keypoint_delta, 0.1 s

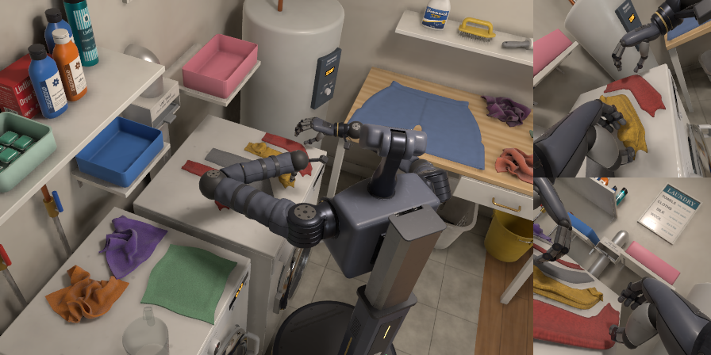R 222 1311 1540, -70 71 9, -70 -71 10, 42, tips 15 18 124, 21 75 125, 4 75 125, -12 76 122, -28 78 109. L 167 1319 1334, -1 100 9, 17 9 -98, 41, tips 15 -19 124, 21 -75 125, 4 -75 125, -13 -75 122, -28 -77 109. Base. Camera 2224, 4 71 70, 100 -6 0

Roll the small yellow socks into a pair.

R500500500503503500497497501t500500500i500499500m500500500r500499500l500500500 L501508503496500508499499499t500497500i500501500m500501500r500503500l500503500 B500500500
